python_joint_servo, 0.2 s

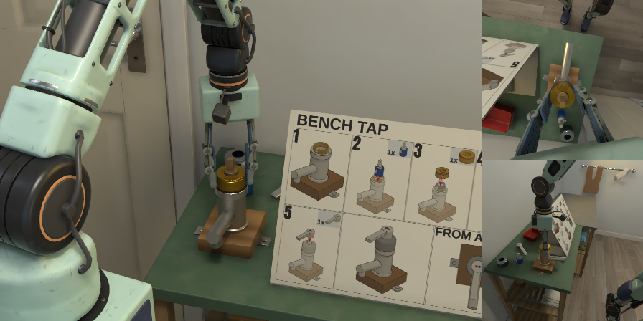R joints 5 43 6 98 -6 39 -27, 550 2 145, 1 0 -100, -53 85 0, 51. Torso joints 441. Base. Camera -501 -497 918, 77 35 -54, 40 -91 -2
arm.servo_j([0.079, 0.756, 0.109, 1.708, -0.112, 0.678, -0.468])
arm.gripper.move(0.051)
torso.move(0.441)
base.move(0.000, 0.000, 0.000)

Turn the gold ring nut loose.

arm.servo_j([0.166, 0.764, 0.229, 1.709, -0.239, 0.693, -0.850])
arm.gripper.move(0.041)
